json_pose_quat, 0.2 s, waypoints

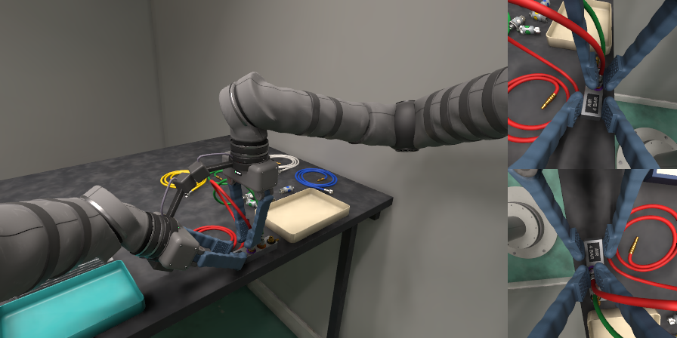R 481 -233 51, 0 0 -100, 95 -32 0, 6. L 500 -201 25, -31 -75 -59, -92 38 0, 27. Camera 234 183 396, 46 -80 -39, -86 -50 1
{"right": {"position": [0.481, -0.233, 0.051], "rotation": [0.001, 0.813, 0.582, 0.001], "gripper": 0.006}, "left": {"position": [0.500, -0.201, 0.025], "rotation": [0.377, 0.494, -0.741, 0.255], "gripper": 0.027}}

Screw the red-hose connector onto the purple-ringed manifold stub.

{"right": {"position": [0.485, -0.236, 0.051], "rotation": [0.001, 0.948, 0.320, 0.002], "gripper": 0.000}, "left": {"position": [0.499, -0.201, 0.025], "rotation": [0.376, 0.495, -0.741, 0.254], "gripper": 0.017}}
